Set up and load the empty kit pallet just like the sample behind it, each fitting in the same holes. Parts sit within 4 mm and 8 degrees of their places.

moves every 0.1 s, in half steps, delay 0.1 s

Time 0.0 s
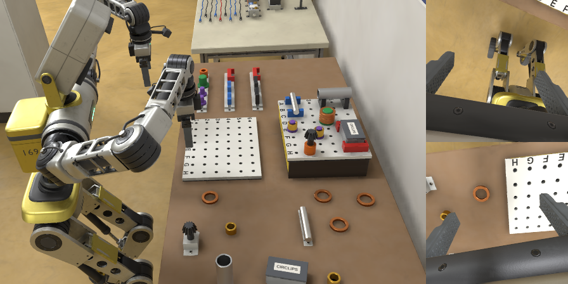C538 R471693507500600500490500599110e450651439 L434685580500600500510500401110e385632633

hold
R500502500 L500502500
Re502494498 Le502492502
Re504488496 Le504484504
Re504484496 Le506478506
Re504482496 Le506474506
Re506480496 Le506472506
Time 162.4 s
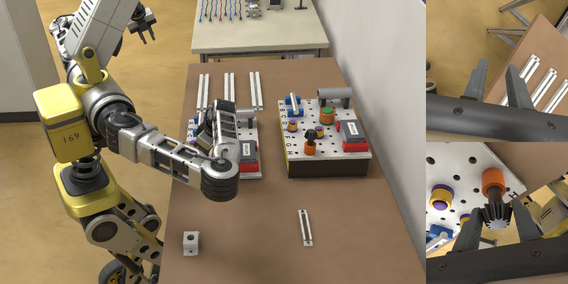C538 R478726520465591521448499415041e495674437 L425692668515594531592475531026e349667644

R500506500
hold
hold
R500504498500500500510
hold
hold
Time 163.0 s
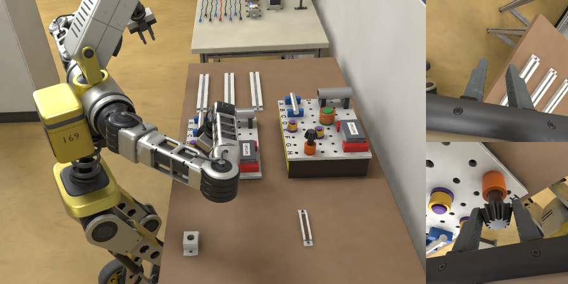C538 R478727520465591521448500415050e494674436 L425692668515594531592475531026e349667644

hold
R500492500
R500478500
R500460500
R500440500
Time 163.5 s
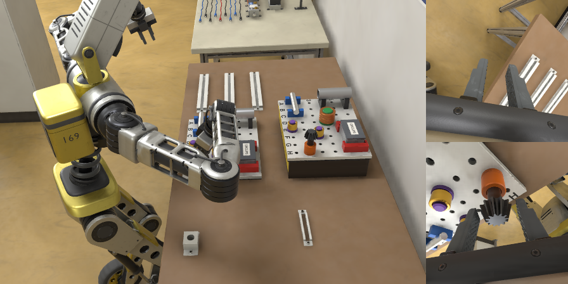C538 R478725520465591521448499415051e494674436 L425692668515594531592475531026e349667644

R510434491498500496500
R527440475495502490500
R550448453493502482500
R572452432491502476500
R586454419488502471500
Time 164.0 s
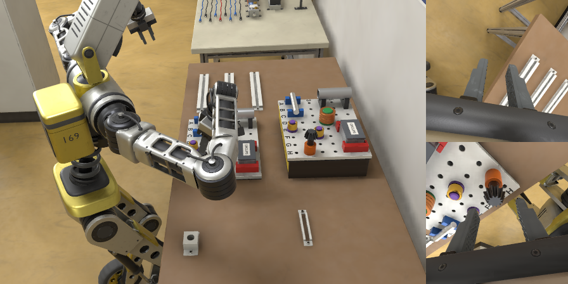C538 R486709513474595518447502415051e492669433 L425692668515594531592475531026e349667644

R592456415486502467500
R593460413486502467500
R593464411486502467500
R595466409486502465500
R597468409486500465500
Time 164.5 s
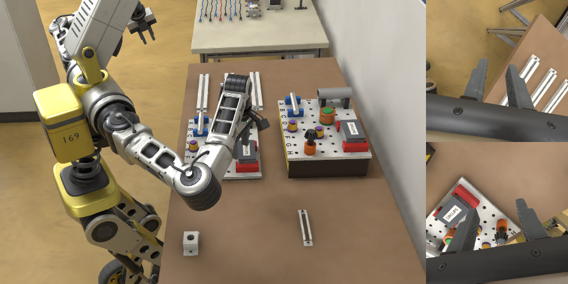C538 R510698490504600507447508416051e483666423 L425692668515594531592475531026e349667644

R593472411486500465500
R590478415486500467500
R574488430489500473500
R550498453491500482500
R527504477495500488500
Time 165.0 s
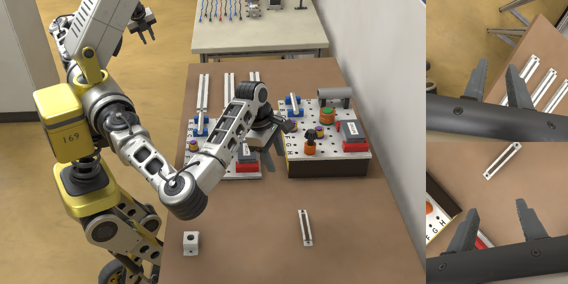C538 R532692468531595497449514415051e475666417 L425692668515594531592475531026e349667644

R512504491
hold
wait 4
R500500502
hold
hold
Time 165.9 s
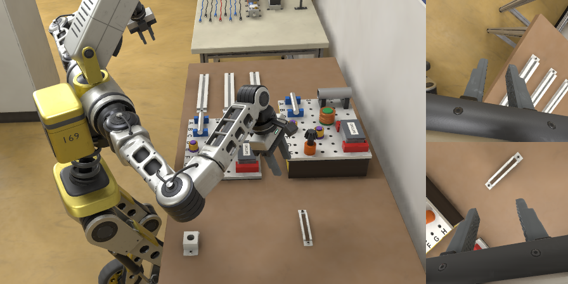C538 R535692467534594496450514415051e474667416 L425692668515594531592475531026e349667644

hold
hold
hold
hold
hold
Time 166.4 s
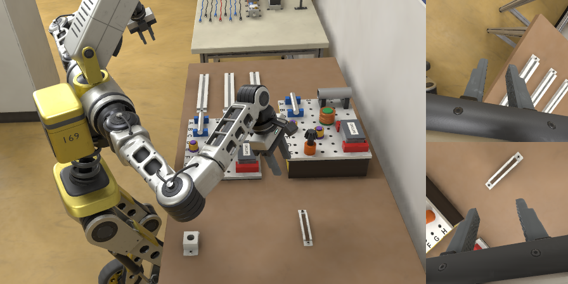C538 R535692467534594496450514415051e474667416 L425692668515594531592475531026e349667644

hold
hold
hold
hold
hold
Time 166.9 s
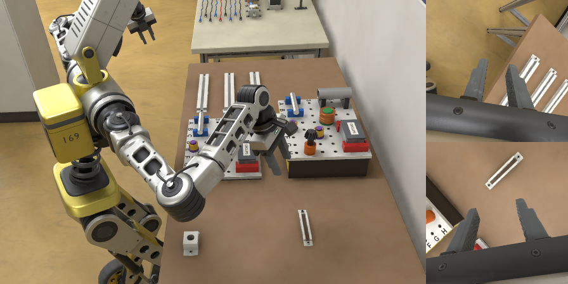C538 R535692467534594496450514415051e474667416 L425692668515594531592475531026e349667644

done
